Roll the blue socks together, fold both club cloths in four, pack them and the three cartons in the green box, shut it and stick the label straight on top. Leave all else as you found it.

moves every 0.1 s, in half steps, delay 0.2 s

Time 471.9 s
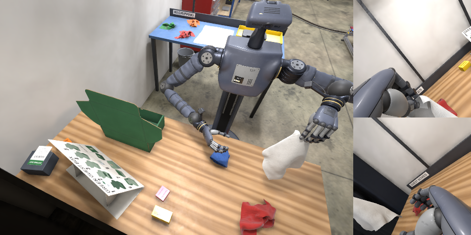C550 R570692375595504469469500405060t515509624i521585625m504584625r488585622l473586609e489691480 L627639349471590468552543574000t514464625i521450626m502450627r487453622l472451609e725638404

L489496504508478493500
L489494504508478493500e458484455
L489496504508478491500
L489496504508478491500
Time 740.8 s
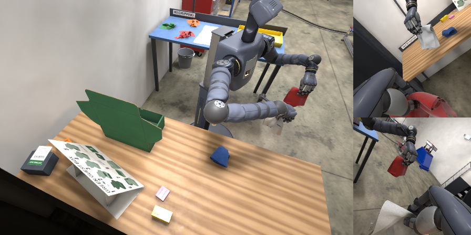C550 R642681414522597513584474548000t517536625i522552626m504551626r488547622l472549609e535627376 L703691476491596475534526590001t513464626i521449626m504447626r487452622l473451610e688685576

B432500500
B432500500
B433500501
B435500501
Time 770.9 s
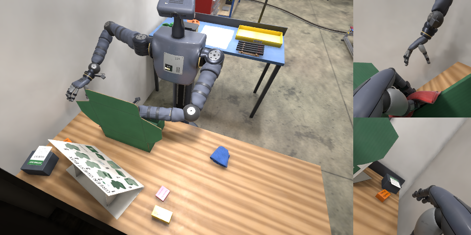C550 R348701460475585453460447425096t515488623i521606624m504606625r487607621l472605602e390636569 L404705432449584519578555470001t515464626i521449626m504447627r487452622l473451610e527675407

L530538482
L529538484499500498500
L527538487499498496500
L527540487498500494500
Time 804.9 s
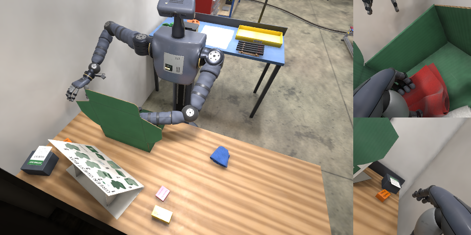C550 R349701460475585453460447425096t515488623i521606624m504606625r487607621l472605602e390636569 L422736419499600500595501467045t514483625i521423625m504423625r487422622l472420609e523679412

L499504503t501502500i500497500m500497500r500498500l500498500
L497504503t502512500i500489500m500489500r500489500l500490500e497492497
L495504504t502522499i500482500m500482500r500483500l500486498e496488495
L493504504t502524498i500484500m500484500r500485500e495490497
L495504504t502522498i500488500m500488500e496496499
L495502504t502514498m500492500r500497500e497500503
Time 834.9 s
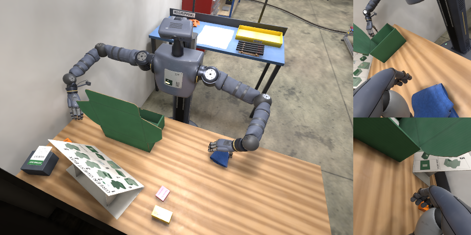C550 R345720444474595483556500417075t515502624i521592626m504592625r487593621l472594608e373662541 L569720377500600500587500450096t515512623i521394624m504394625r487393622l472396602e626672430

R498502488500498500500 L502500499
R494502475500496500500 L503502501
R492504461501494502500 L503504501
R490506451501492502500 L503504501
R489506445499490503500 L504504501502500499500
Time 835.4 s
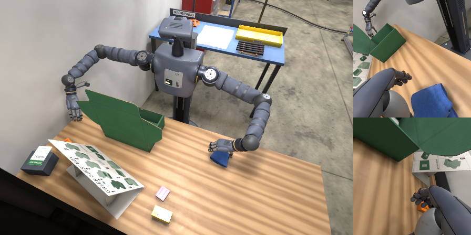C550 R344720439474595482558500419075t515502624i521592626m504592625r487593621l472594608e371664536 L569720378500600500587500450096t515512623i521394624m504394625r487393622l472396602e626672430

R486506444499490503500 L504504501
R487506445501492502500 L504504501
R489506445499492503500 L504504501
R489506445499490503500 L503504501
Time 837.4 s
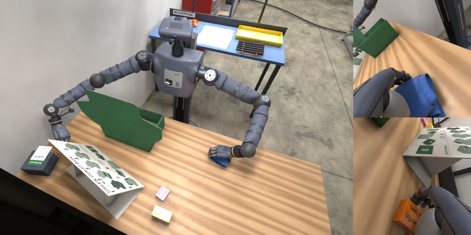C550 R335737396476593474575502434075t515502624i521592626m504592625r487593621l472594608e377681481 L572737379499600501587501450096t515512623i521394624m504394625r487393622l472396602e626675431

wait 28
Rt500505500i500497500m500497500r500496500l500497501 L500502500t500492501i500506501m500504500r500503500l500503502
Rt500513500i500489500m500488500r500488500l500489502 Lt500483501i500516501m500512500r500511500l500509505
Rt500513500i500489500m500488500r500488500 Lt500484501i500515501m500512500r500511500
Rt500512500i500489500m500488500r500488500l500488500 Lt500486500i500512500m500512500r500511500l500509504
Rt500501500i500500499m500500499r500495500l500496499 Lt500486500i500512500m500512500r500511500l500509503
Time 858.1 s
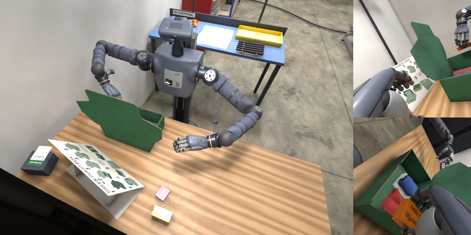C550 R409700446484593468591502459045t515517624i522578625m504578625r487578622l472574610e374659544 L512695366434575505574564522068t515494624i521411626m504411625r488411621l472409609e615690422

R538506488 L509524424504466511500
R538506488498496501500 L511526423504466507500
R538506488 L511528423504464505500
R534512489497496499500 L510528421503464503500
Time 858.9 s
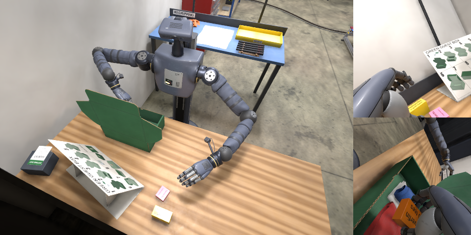C550 R425705441485593466593501464045t516517624i521577625m504578625r487578622l472574610e370666531 L516707330432568473544568558068t515494624i521411626m504411625r488411621l472409609e609693417

R504518501 L498516469503484495500
R503514501 L495512478504488494500
R503514501 L500512479504490494500
R502514499 L501512477503490495500
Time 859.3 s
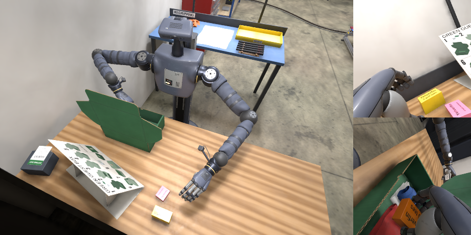C550 R427710440485593466593502464045t516517624i521577625m504578625r487577622l472574610e370667531 L516712320439571465537564567068t515494624i521411626m504411625r488411621l472409609e606682411

R502514499 L498518475504488494500
R502520499 L493520466507484489500
R503528501 L490526461510480486500
R504532501 L479526462511480482500
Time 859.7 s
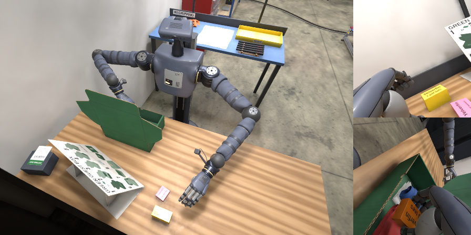C550 R427714440485593466593502464045t516517624i521577625m504578625r487577622l472574610e370668530 L515715315445575462533561572068t515494624i521411626m504411625r488411621l472409609e600667403

R504534499t499514497 L466526467515484476500e397422460
R502534499 L462516472515486474500e392426470
R500528500 L465506484512490479500e406440482
R501520502 L470502493512494484500e425458490
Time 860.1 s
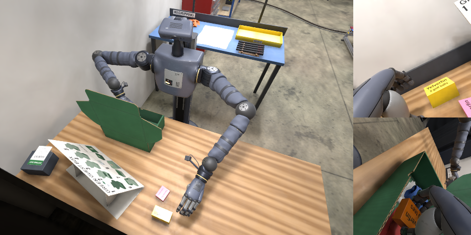C550 R428721440485593466593502464045t516518624i521577625m504578625r487577622l472574610e370670529 L510721306461585464530549582068t515494624i521411626m504411625r488411621l472409609e580651395

R503516501 L473502496510496484500e441474494
R502518499 L472502497508496485500e452488494
R500520500 L469498502510498486500e460488498
R498518501 L466492507510500486500e462486500
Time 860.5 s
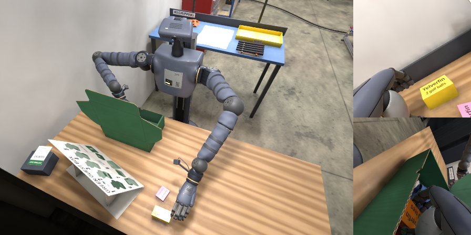C550 R428726440485593466593502464045t516518624i521577625m504578625r487577622l472574610e370671529 L505721304474591469532539587068t515494624i521411626m504411625r488411621l472409609e566645394

R499518503 L469488508508502487500e465484501
R501518502 L470490510508502487500e465488501
R502518499 L469490508510500484500e465494501
R502520499 L467490509510502484500e470502499
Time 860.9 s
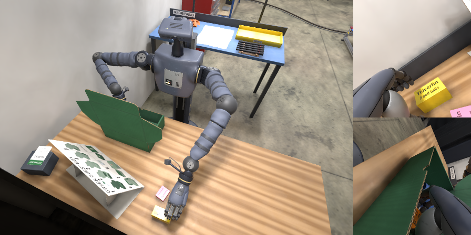C550 R428730440485593466593502464045t516518624i521577625m504578625r487577622l472574610e370672529 L498720306484596475535529589068t515494624i521411626m504411625r488411621l472409609e558642394

R500514500 L475494508507502489500e485506499
Le496504499
hold
L502498499
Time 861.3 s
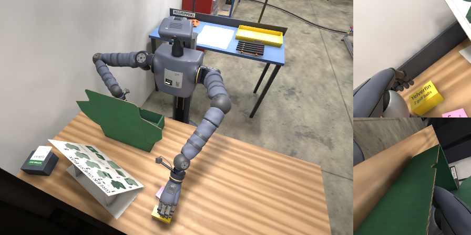C550 R428734440485593466593502464045t516518624i521577625m504578625r487577622l472574610e370673528 L493718307492598481538521590068t515494624i521411626m504411625r488411621l472409609e554643393

hold
hold
R500500500t499512498i500494499m500496499 L497502497502500499500
R500502500t500505500i500497500m500498500r500499500 L493504492
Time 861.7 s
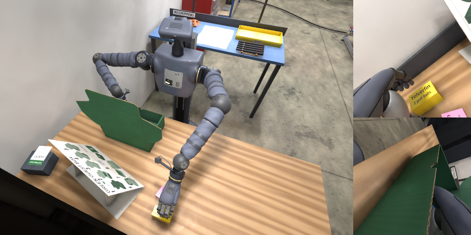C550 R428734440485593466593502464045t516518624i521577625m504578625r487577622l472574610e370673528 L493718307492598481538521590068t515494624i521411626m504411625r488411621l472409609e554643393

Rt500499500i500501500m500501500r500501500 L489506485502498499500e490528495
Rt500498500i500502500m500502500r500502500l500502500 L486508482502496499500e485538492
Rt500498500i500503500m500503500r500504500l500504500 L483508480502496499500
Rt500497500i500504500m500504500r500504500l500505500 L483508480502498499500
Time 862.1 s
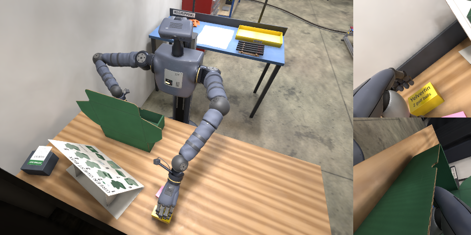C550 R428734440485593466593502464048t516516624i521578625m504578625r487578622l472574610e370673528 L491719305493598482537519591068t515494624i521411626m504411625r488411621l472409609e552649392

Rt500492500i500507500m500507500r500508500l500510500 L486512483502498499500
Rr500506500l501508500 L490520489e482536497
R500494500l501506500 L496524493e491532497
R500488500i500501500l501503500 L498526494e491526499
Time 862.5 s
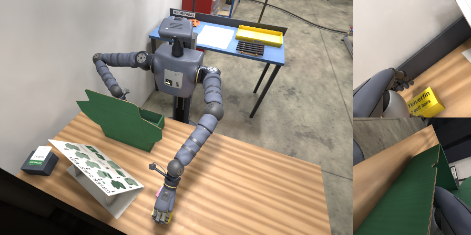C550 R428734440485593466593502464055t516512624i521583625m504583625r487583622l472580610e370673528 L488721302494599484536517592068t515494624i521411626m504411625r488411621l472409609e547654392

R501476502t499500500l500503499 L499524496e496526499
R501466502 L497526499500500500500e496528499
R500456500 L499526498
R499446498l499504499 L500524500
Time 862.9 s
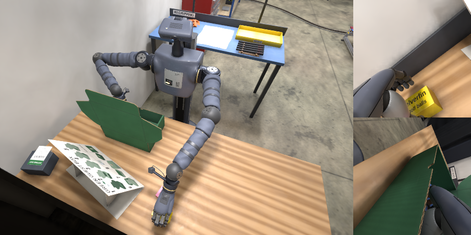C550 R428730440485593466593502464064t515507624i521586625m504586625r487587622l473588610e370672529 L487727300494599484536517592068t515494624i521411626m504411625r488411621l472409609e546662392

R502440499l499504499 L500520500
R503440501l499504499 L500512500
R501462502l500501500 L500508500
hold
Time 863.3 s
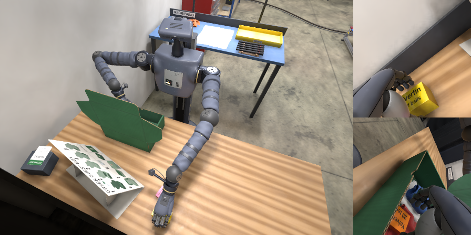C550 R428718440485593466593502464064t515508624i521586625m504586625r487587622l473589609e370669530 L487732300494599484536517592068t515494624i521411626m504411625r488411621l472409609e544666392

Rl500499500
R499500498
R497494499 Lt500496500i500503500m500504500r500504500l500504501
R489464497 Lt500488500i500511500m500512500r500512500l500512501
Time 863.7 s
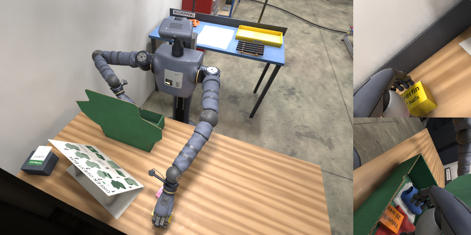C550 R428715440485593466593502464064t515508624i521586625m504586625r487587622l473589609e370669530 L487733300494599484536517592068t515494624i521411626m504411625r488411621l472409609e544666392

R476434497500502500500 Lm500512500r500512500l500512500
R457434503503508497500 Lt500489500i500511500m500512500r500512500l500510499
R437450508506514492500 Lt500499500i500501500m500501500r500504500l500503499
R423466510507518489500 L501498502t500494499i500503499m500501499r500504500l500503500
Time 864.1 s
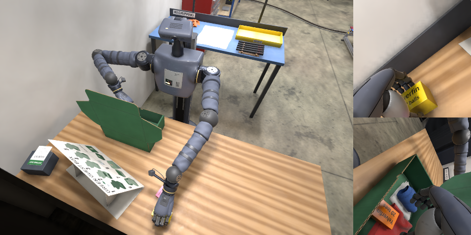C550 R424705440485593466593501463064t515508624i521586625m504586625r487587622l472589609e370665532 L487733300494599484536517592048t515484625i521421626m504422625r488422622l472421609e544666392

R418476512509520489500 Lt501487498i500505499m500502499r500501500
R416482514509522489500 Lt501484497i500508499m500504499r500502500
R416482514509522489500 Lr500503499
R416482512506524487500 Lt500484497i500510499m500506499l500503500
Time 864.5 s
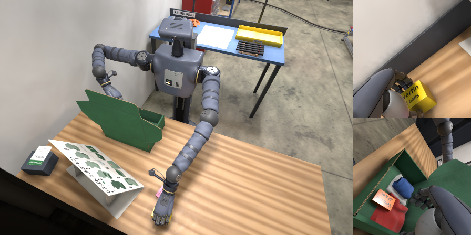C550 R407698443489596473587496450064t515508624i521586625m504586625r487587622l472589609e373660542 L487733300494599484536517592043t516482624i521424625m504424625r487425622l472425609e545666392

R420484511506526487500 Lt500484497m500507499l500504500
R430492510504528486500e507496517 Ll500501500
R442496508502526487500 L500500500m500505499l501501500
R466498505500516494500
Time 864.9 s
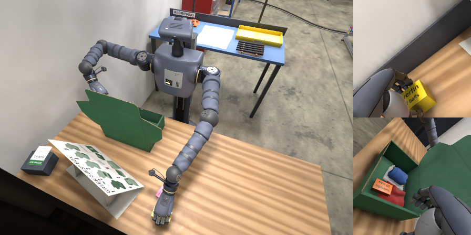C550 R389695446494598480575491435064t515508624i521586625m504586625r487587622l472589609e376658547 L487733300494599484536517592041t516481624i521425626m504425625r487426621l472427609e545666392

hold
R500500500500502500500
hold
R496500501500502500500 L500496500t499483496
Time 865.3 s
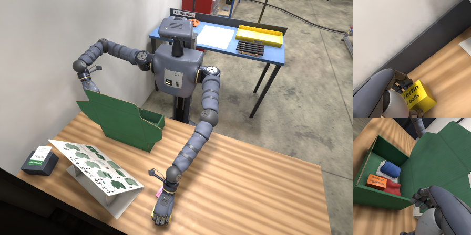C550 R383694446497598481568488427064t515508624i521586625m504586625r487587622l472589609e376657549 L487733300494599484536517592041t516481624i521425626m504425625r487426621l473426609e544666392

R476498504500512494500 L503480501
R454496507502524487500 L508462506
R444496510501528485500 L521444519500506500500
R442498510500528485500 L533434531500514500500e584450498
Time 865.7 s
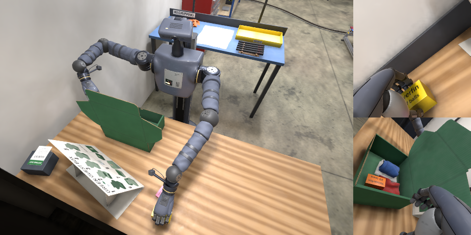C550 R380694447500598481562485423064t515508624i521586625m504586625r487587622l472589609e377657550 L487730300494599484536517592041t516481624i521425626m504426625r487426621l473426609e547662391

R442498508500530487500 L545436540500518500500e598454504
R447496506502528487500 L551444549500522500500e600456512
R468498504501516491500 L552452557502524499500e598462519
L548460564502526499500e596474524
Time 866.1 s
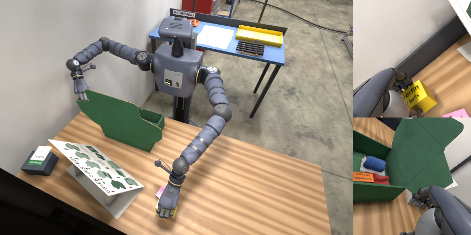C550 R367693449506598481541480411064t515508624i521586625m504586625r487587622l472589609e378656552 L495717308493598484545517588041t516481624i521425626m504426625r487426621l473426609e567651392

L544466570501528502500t498483497l499500500e591482527
L543472574503528501500
L541476575502528499500
L539476576500528500500
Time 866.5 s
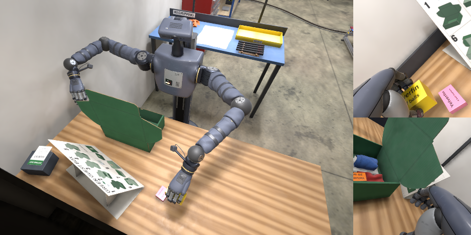C550 R365694449508598481537479409064t515508624i521586625m504586625r487587622l472589609e378656552 L505709322490598486561517577041t515482624i521425626m504426625r487426621l472426609e587647399

L540478578502528499500
L540476578502530499500e569506543
L534478579502530499500
L525480582503530501500
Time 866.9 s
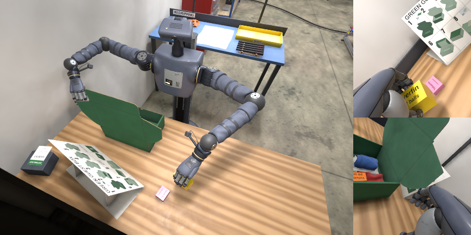C550 R365694449508598481537479409064t515508624i521586625m504586625r487587622l472589609e378656552 L514704339487599489576517563041t515482624i521425626m504426625r487426621l472425609e604648408

L513484586503532501500
L507488586502534499500
L505490587502534499500r501502500l501502500
L504488589502534499500e525508526
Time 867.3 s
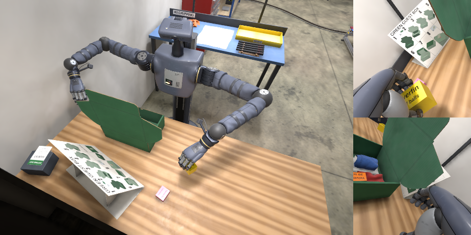C550 R365693449508598481537479409064t515508624i521586625m504586625r487587622l472589609e378656552 L518700357485599492588517544041t515482624i521425626m504426625r487426621l472425609e614652416

L504488589502534499500e523506524
L499488587502534499500e522506522
L480490580503534501500e503502503
L460492572501532502500e487492487
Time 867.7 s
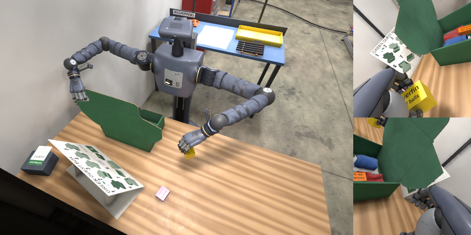C550 R365693449508598481537479409064t515508624i521586625m504586625r487587622l472589609e378656552 L519697377484599496597516520041t515482624i521425626m504426625r488426621l472426609e619654421

R498500501 L442496563500528500500
L432496556502524499500
L429496554502524499500
L429496554500524500500t500482496r500502500l500501500
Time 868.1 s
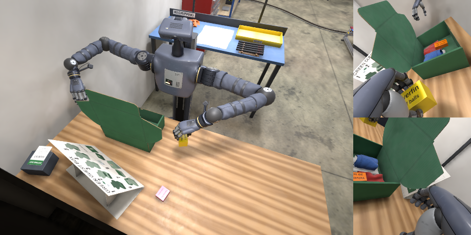C550 R365693449508598481537479409064t515508624i521586625m504586625r487587622l472589609e378656552 L509696392483599500599517498041t515482624i521425626m504426625r488426621l472426609e614651416

L431498552501522502500e440476458
L429498548501522502500
L422500538500516500500
L417504529500510500500
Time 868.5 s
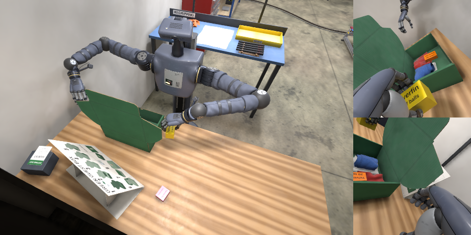C550 R365693449508598481537479409064t515508624i521586625m504586625r487587622l472589609e378656552 L494695404484599504597517481041t515482624i521425626m504426625r488426622l472426609e600646406

L415504523501506502500e416478466
L416504521501504502500e411478472
L416504519500504500500e412484476
L416504519500504500500e410488481
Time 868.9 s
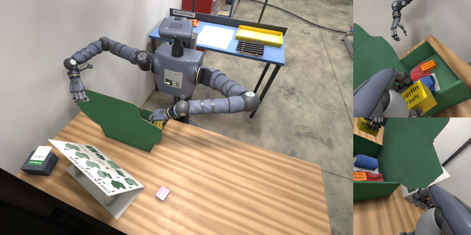C550 R364694449508598481537479409064t515508624i521586625m504586625r487587622l472589609e378656552 L475696410484599505595517473041t515482624i521425626m504426625r488426622l472426609e581642398

L414504519499504503500t501482497e412492487
L414504519499504503500e411496491
L416504519501506502500e412500495
L416504519e410506500
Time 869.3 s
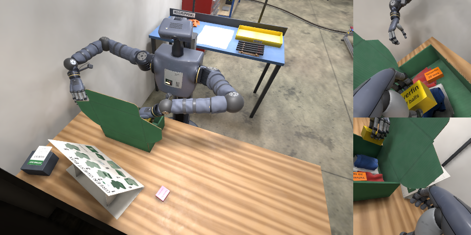C550 R364694449508598481537479409064t515508624i521586625m504586625r487587622l472589609e378656552 L456697414484599506594517470041t515482624i521425626m504426625r488426622l472426609e561640394

L416506519498504501500e413508505
L420504519498504501500e415512509
L433502515501504502500e434512509
L453502511
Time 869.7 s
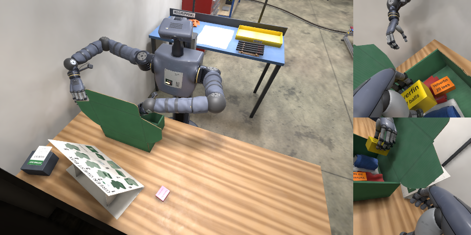C550 R364694449508598481537479409064t515508624i521586625m504586625r487587622l472589609e378656552 L437699419485599506593516466041t515482625i521425626m504426625r488426622l472426609e541642395

L478500505
L496498501498500501500
L502498499
hold
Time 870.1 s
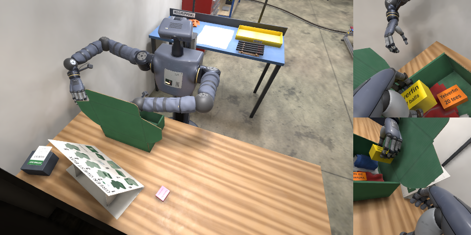C550 R364694449508598481537479409064t515508624i521586625m504586625r487587622l472589609e378656552 L428699421485599507592517465041t515482625i521425626m504426625r488426622l472426609e535643396

L500502500
L495508497
L489518497
L482530497
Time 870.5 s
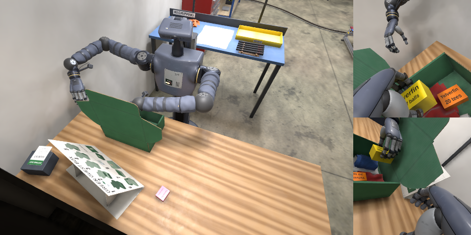C550 R364693449508598481537479409064t515508624i521586625m504586625r487587622l472589609e378656552 L428699421485599506592517465041t515482625i521425626m504426625r488426622l472426609e535643396

L478538497
L480542498
L484542497
L491546499e484526501
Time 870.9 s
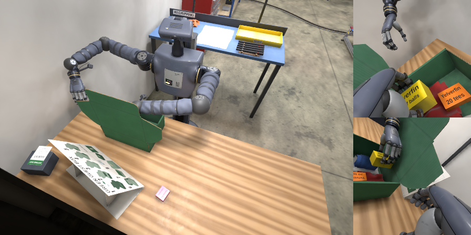C550 R364693449508598481537479409064t515508624i521586625m504586625r487587622l472589609e378656552 L424707420485599507592517465041t515482625i521425626m504426625r488426622l472426609e530649396

L497546499e494520500
L500546500e496522499
L500548500e496528499
L499548498e494530500
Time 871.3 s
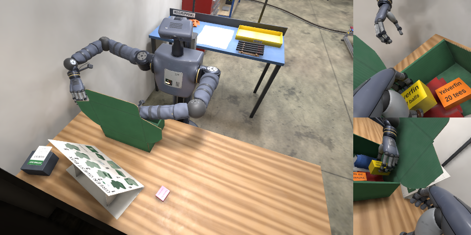C550 R364693449508598481537479409064t515508624i521586625m504586625r487587622l472589609e378656552 L422717419485599507592517465041t515482625i521425626m504426625r488426622l472426609e527655396

L500546500e492530501
L500536500e498520501
L502526499e500516500
L502514499e500508500
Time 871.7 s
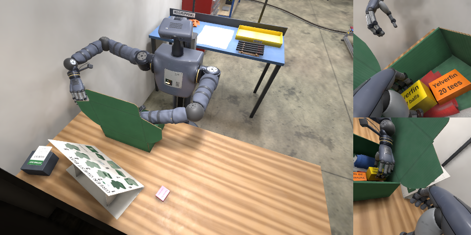C550 R364693449508598481537479409064t515508624i521586625m504586625r487587622l472589609e378656552 L422728419485599507592517465041t515482625i521425626m504426625r488426622l472426609e526661397

Le500504500
hold
hold
hold
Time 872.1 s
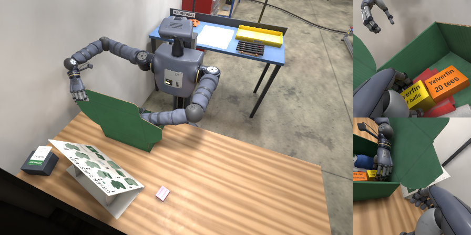C550 R364693449508598481537479409064t515508624i521586625m504586625r487587622l472589609e378656552 L422730419484599506592517465041t516481625i521425626m504426625r488426622l472426609e526662397

Lt499483496i499509498
Lt499484497
Lt500492499i500504500m500502500r500501500
Lt501500500i501500500m500499500r500499500l500499500
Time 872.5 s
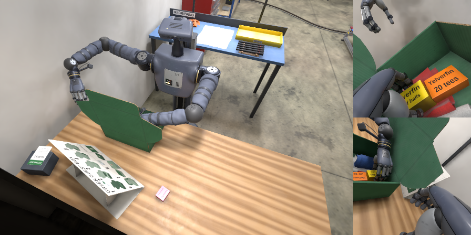C550 R364693449508598481537479409064t515508624i521586625m504586625r487587622l472589609e378656552 L422730419485599506592517465041t515481624i520425625m504426625r488426622l472426609e526662397

Lt500502500i501498500m500498500r500498500l500498500
Lt500503500i500497500m500497500r500497500l500497500
Lt500503500i500496500m500496500r500496500l500496500
L500500500t500508500i500492500m500492500r500491500l500489500
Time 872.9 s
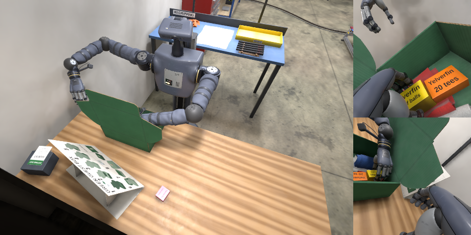C550 R364693449508598481537479409064t515508624i521586625m504586625r487587622l472589609e378656552 L422730419485599506592517465046t516484625i521422626m504423625r488424622l472424609e526662397

Lt500508500r500491500l501492500
Lm500495500
Lt499502500l500497500
Lm500499500
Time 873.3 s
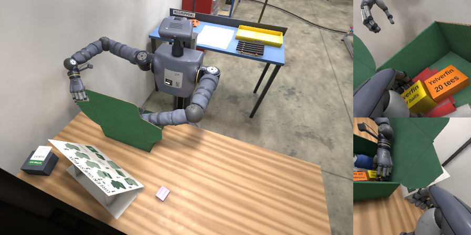C550 R364693449508598481537479409064t515508624i521586625m504586625r487587622l472589609e378656552 L422730419484599506592517465061t516492625i521415626m504416625r488415622l473415609e526662397

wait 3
L500498500
hold
L500498500
L500494500
L500486500
L502476499
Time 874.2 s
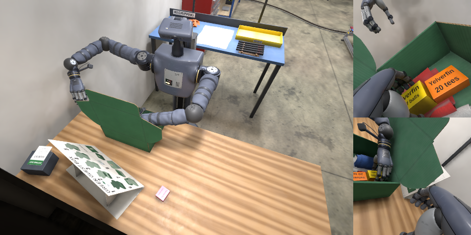C550 R364693449508598481537479409064t515508624i521586625m504586625r487587622l472589609e378656552 L422729419484599506592517465062t515492625i521415626m504415625r488414622l472412609e526662397

L502464499
L503452501e508466499
L506440504e508460499
L506452504e506470500
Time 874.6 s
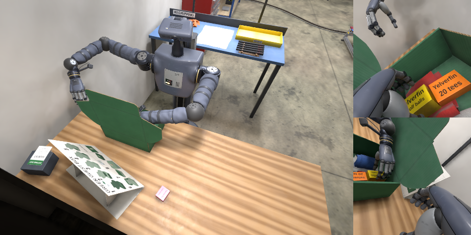C550 R364693449508598481537479409064t515508624i521586625m504586625r487587622l472589609e378656552 L422722419484599506592517465062t515492625i521415626m504415625r488414622l472412609e527657396

L503478503e503484501
hold
hold
L502498499t500501500i500499500m500498500r500499500l500499500
